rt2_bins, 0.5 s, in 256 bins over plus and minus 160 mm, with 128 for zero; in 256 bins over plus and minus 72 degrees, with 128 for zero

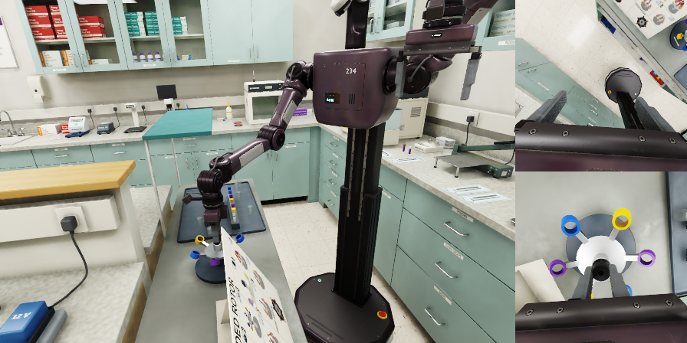R 625 -176 130, 0 0 -100, -73 -68 1, 25. L 421 354 608, 0 0 -100, 0 -100 0, 110. Base. Camera 1098 518 684, -66 -66 -36, -70 72 -5

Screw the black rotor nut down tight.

0 127 128 128 129 128 36 211 128 128 128 128 128 128 0 128 128 128
